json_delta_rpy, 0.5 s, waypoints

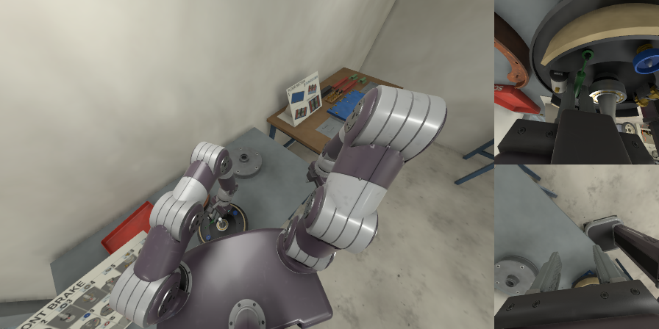R 262 -361 311, 0 0 -100, -100 8 0, 54. L 315 66 89, -24 43 -87, -87 -49 -1, 11. Base. Camera 13 -20 914, 57 -15 -81, -25 -97 0

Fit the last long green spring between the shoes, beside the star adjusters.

{"right": {"position": {"x": 0.2, "y": 0.0, "z": 0.1}, "rotation": {"roll": -0.1, "pitch": 0.0, "yaw": 0.0}}, "left": {"position": {"x": -0.6, "y": -0.2, "z": 2.3}, "grip": 0.28}, "base": {"forward": 0.0, "left": 0.1, "turn_left": 0.0}}
